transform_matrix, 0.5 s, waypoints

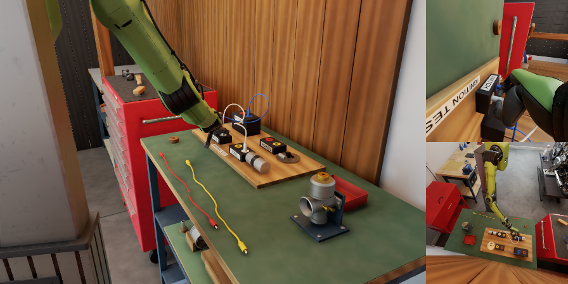R 520 -505 56, 46 -73 -51, 85 52 2, 0, tips 15 38 105, 18 60 108, 6 45 63, -10 43 56. Base. Camera -698 -320 518, 92 -10 -38, -12 -99 -3
matrix: -0.255 0.852 0.458 0.520 0.447 0.524 -0.725 -0.505 -0.857 0.020 -0.514 0.056; gripper: 0.000; thumb: 0.015 0.038 0.105; index: 0.018 0.060 0.108; middle: 0.006 0.045 0.063; ring: -0.010 0.043 0.056
base: 0.000 0.000 0.000

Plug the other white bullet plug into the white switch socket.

matrix: -0.271 0.854 0.444 0.520 0.449 0.520 -0.727 -0.506 -0.852 0.003 -0.524 0.056; gripper: 0.002; thumb: 0.015 0.037 0.105; index: 0.018 0.061 0.108; middle: 0.006 0.044 0.062; ring: -0.010 0.042 0.056
